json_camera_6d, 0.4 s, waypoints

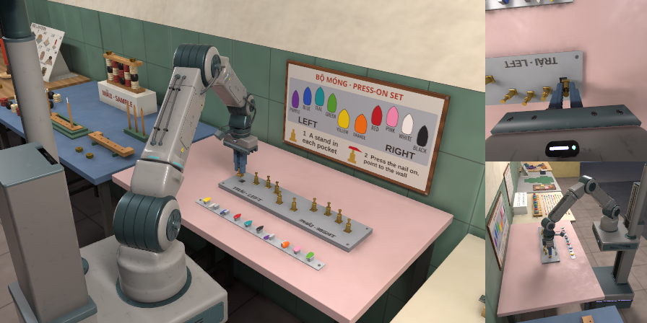R -8 22 1507, -1 89 45, -73 -31 61, 12. Base. Camera 1581, 1 -89 -45
{"arm": {"position": [-0.008, 0.022, 1.507], "rotation": [-0.682, 0.324, -0.656, -0.731, -0.313, 0.606], "gripper": 0.012}, "base": [0.000, 0.000, 0.000]}

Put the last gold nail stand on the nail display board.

{"arm": {"position": [-0.002, 0.032, 1.509], "rotation": [-0.689, 0.321, -0.650, -0.725, -0.313, 0.614], "gripper": 0.000}, "base": [0.000, 0.000, 0.000]}
